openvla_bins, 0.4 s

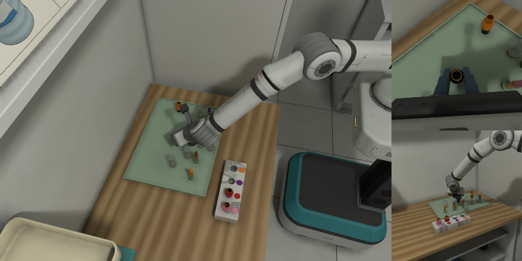R -62 11 1113, -39 2 92, 80 -48 36, 24. Camera 1713, -1 -60 -80

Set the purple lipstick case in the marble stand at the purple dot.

151 121 85 129 117 113 0
